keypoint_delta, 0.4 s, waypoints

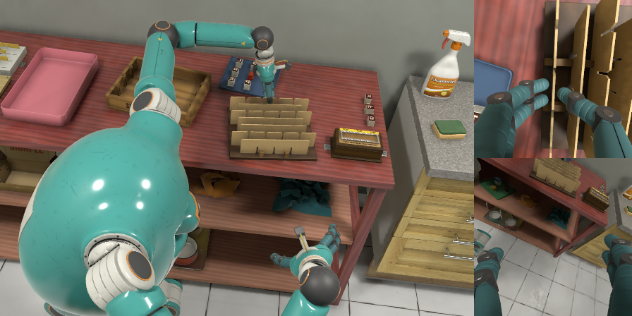R 222 971 679, 5 60 80, 89 -40 24, 126, tips 0 -75 146, 12 74 147, -12 74 147. L 186 1104 1367, 21 98 1, 4 0 -100, 11, tips 0 14 145, 12 -14 147, -12 -14 147. Base. Camera 1998, 5 72 70, 100 -7 0

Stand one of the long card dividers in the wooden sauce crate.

L500503500500500511500500489t500493500i500510500m500510500 B500500500
